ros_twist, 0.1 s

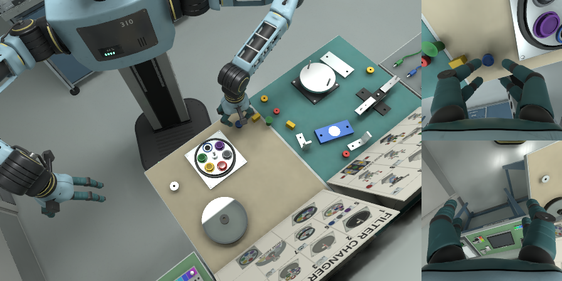R 527 -214 234, 0 0 -100, 0 100 0, 112, tips 19 -66 131, 19 66 131, -19 66 131, -19 -66 131. L 341 269 51, 0 0 -100, 1 -100 0, 32, tips 19 24 131, 19 -24 131, -19 -24 131, -19 24 131. Base. Camera 827 139 995, -41 3 -91, 28 96 -10

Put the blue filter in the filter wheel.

right_twist: {linear: {x: 0.000, y: 0.000, z: 0.000}, angular: {x: 0.00, y: 0.00, z: 0.00}}
right_gripper: {position: 0.112}
right_thumb: {thumb_x: 0.000, thumb_y: 0.000, thumb_z: 0.000}
right_index: {index_x: 0.000, index_y: 0.000, index_z: 0.000}
right_middle: {middle_x: 0.000, middle_y: 0.000, middle_z: 0.000}
right_ring: {ring_x: 0.000, ring_y: 0.000, ring_z: 0.000}
left_twist: {linear: {x: -0.016, y: 0.001, z: -0.012}, angular: {x: -0.01, y: -0.02, z: 0.70}}
left_gripper: {position: 0.032}
left_thumb: {thumb_x: 0.000, thumb_y: 0.000, thumb_z: 0.000}
left_index: {index_x: 0.000, index_y: 0.000, index_z: 0.000}
left_middle: {middle_x: 0.000, middle_y: 0.000, middle_z: 0.000}
left_ring: {ring_x: 0.000, ring_y: 0.000, ring_z: 0.000}
cmd_vel: {linear: {x: 0.000, y: 0.000}, angular: {z: 0.00}}
